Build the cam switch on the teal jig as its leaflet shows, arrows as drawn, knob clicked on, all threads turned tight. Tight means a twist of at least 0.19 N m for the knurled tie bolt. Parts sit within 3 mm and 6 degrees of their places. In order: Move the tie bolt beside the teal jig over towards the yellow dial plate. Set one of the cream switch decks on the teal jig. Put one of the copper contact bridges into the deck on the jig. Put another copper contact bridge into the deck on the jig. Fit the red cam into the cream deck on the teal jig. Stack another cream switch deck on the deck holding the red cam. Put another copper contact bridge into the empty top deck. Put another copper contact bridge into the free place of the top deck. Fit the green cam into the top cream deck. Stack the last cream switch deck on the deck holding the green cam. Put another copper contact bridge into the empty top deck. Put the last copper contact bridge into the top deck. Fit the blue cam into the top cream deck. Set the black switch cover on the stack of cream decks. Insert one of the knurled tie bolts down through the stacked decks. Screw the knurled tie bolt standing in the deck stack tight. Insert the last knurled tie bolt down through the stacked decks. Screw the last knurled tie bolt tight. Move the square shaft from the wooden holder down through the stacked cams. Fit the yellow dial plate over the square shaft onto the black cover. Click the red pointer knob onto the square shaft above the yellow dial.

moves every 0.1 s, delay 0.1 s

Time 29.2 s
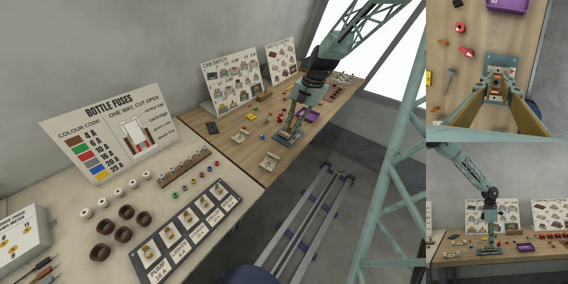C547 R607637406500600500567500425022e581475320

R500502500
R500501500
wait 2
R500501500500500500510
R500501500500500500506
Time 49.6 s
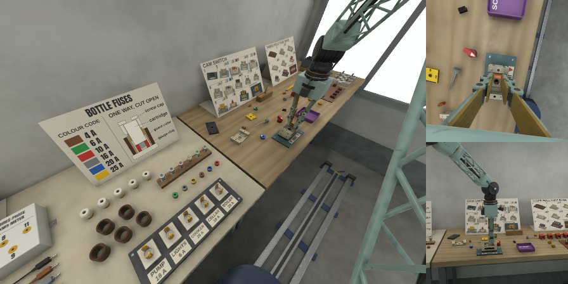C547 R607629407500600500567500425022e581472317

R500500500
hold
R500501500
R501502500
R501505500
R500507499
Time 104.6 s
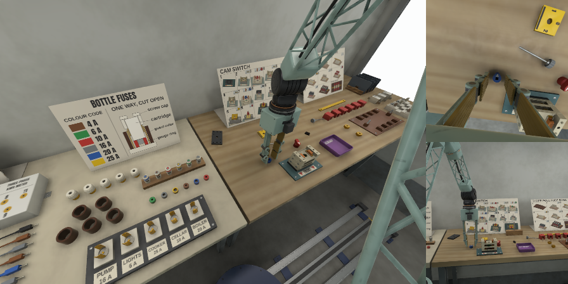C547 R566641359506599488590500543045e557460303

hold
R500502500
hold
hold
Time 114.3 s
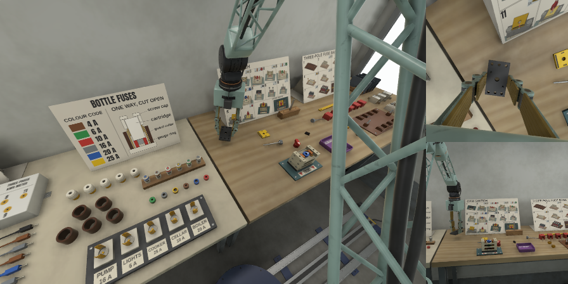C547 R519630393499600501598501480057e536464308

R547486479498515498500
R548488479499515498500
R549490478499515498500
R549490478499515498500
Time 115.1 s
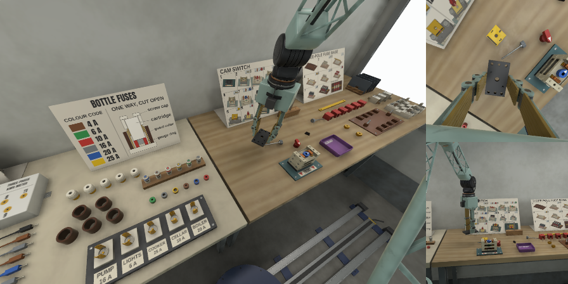C547 R560620374498600501579502439057e556453289

R549496478499515498500
R549497478498516498500
R549497478498516498500
R546498480499515498500
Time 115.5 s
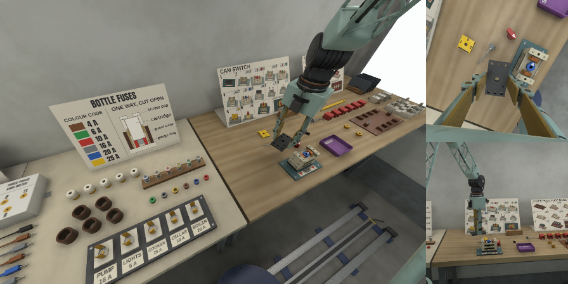C547 R580618364498600501563502422057e565450282

R542499481499513498500
R534501484499511498500
R527503488498508498500
R516506493499505498500
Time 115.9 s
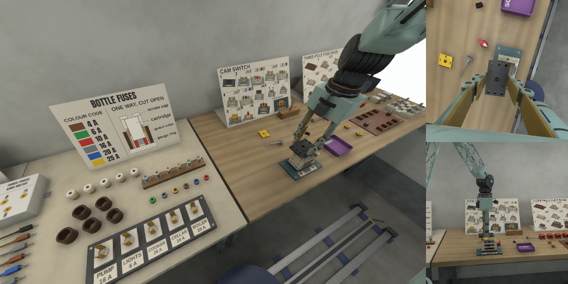C547 R597618356498600501546502411057e572449277

R507508498499502498500
R502505500
hold
R500500500
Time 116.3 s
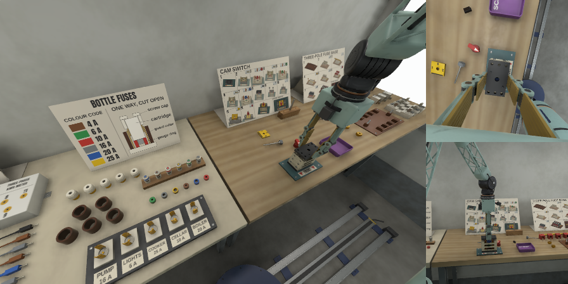C547 R602620354500600500542500409057e574450278

hold
hold
hold
R500501500
R500503500
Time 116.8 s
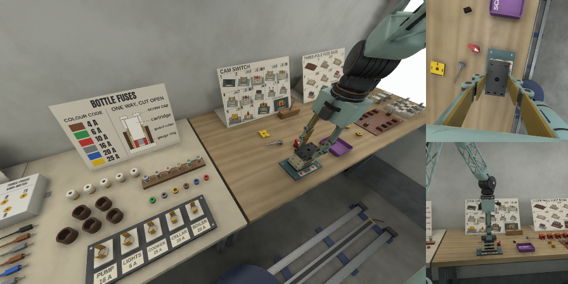C547 R602620354500600500542500409057e573450279

R500506500
R500507500
R500505500
hold
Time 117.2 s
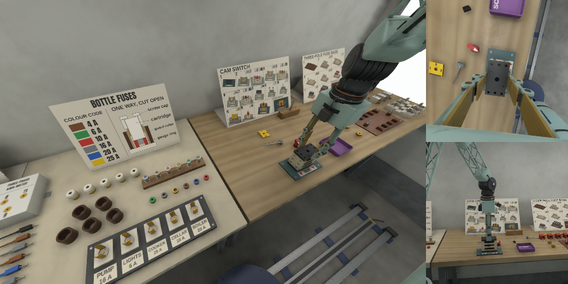C547 R602623354500600500542500409057e574451280

hold
R500501500500500500510
hold
hold
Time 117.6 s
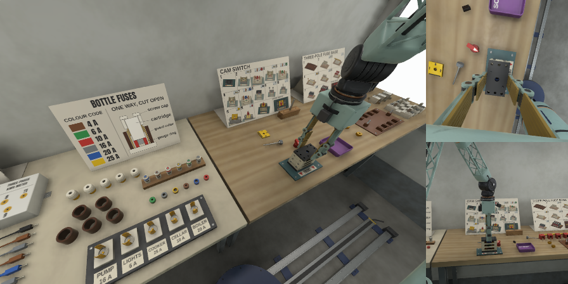C547 R602623354500600500543500409058e574451280

hold
R500498500
R500490500
R500481502500501501500
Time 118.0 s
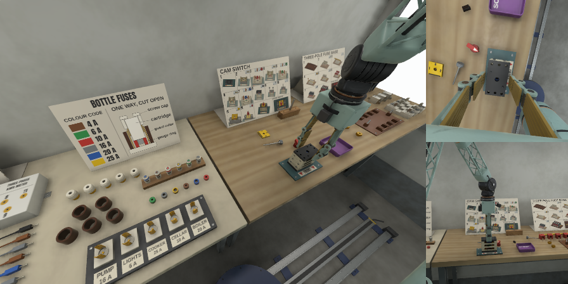C547 R602623354500600500542500409068e574451280

R498480508497503506500
R496486518494505512473
R494495529492508519500
R491499534491510524500
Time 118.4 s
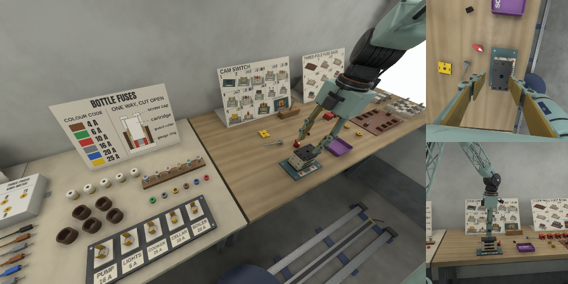C547 R600615359489599495537500407063e576451280

R491503537491510527500
R490508536492510528500
R491513534494510528500
R491518532496511527500
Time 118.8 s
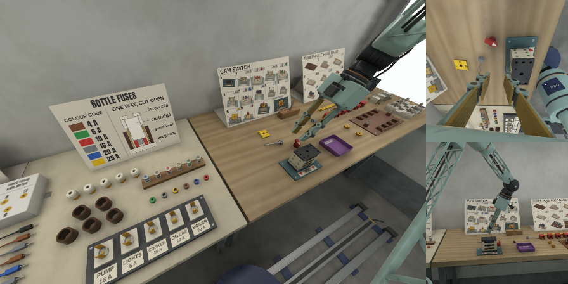C547 R597617374454588487524498403041e592465301

R491524529497510525500
R492528525498509522500
R495531518499507516500
R497528511500505510500
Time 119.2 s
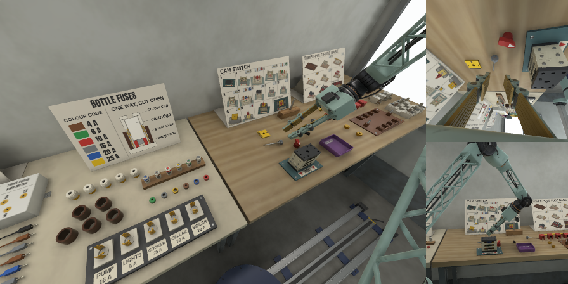C547 R593627385427568490512498401041e610484319

R498522506501503505500
R499514502501502502500
hold
hold
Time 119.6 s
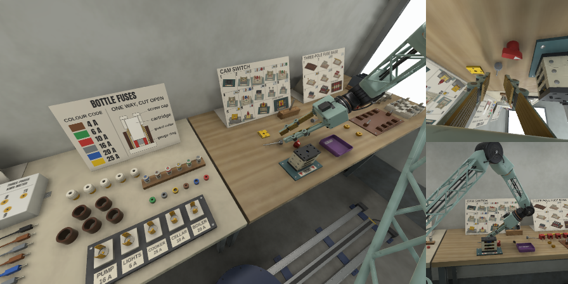C547 R593635387422563492509499400041e617494326

hold
R500500500
R500501500
R500507500
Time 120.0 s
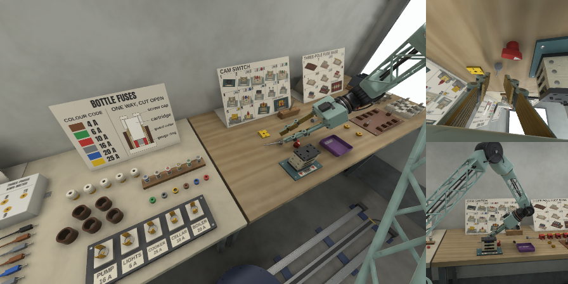C547 R593635387423563493509500400041e617494326

R500514500
R500517500500499500500
R500516499
R500512500
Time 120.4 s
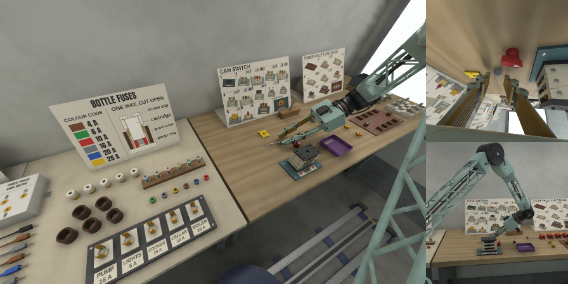C547 R593640387423563492510500400041e618497328

R500508500500500500478
R500504500
R500503500
hold
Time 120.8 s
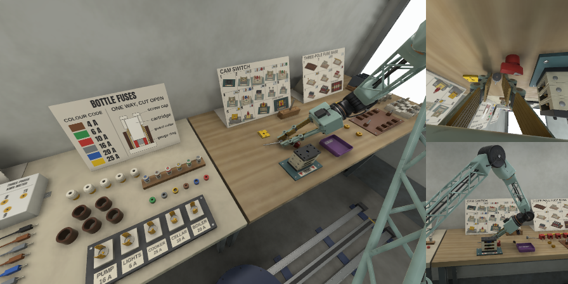C547 R593643387422563492510500400025e619499330

hold
hold
R500501500501501500493
hold
hold
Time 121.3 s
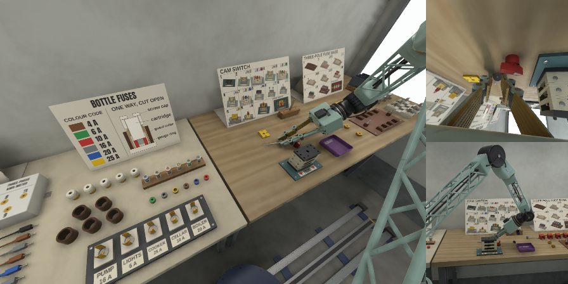C547 R593643387422562493509500400024e619499330

R501487498500500497500
R502473496500501493500
R504464492501503488500
R506466490501504484500
